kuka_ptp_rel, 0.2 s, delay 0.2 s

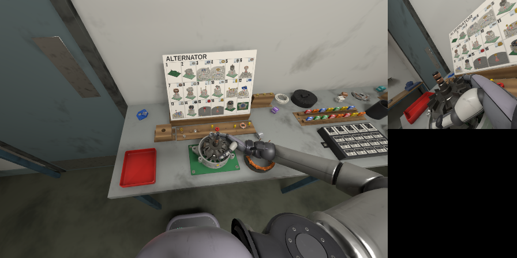R joints 71 82 71 111 15 -41 -52, 385 -124 110, -27 95 -17, 96 28 2, 81, tips 11 -7 104, 15 96 99, 1 96 103, -12 96 99. Torso joints 815. Base. Head -6 54. Camera 122 -9 618, 58 -6 -81, -10 -100 0

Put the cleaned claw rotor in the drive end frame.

PTP_REL {A1 0.01, A2 -0.02, A3 0.00, A4 -0.07, A5 0.00, A6 -0.05, A7 0.03}
GRIP(80.2)
SET_thumb({thumb_x -0.1, thumb_y -13.6, thumb_z -8.2})
SET_index({index_x 2.0, index_y 6.9, index_z -4.5})
SET_middle({middle_x 2.0, middle_y 0.1, middle_z -0.5})
SET_ring({ring_x 1.3, ring_y 5.9, ring_z -4.2})
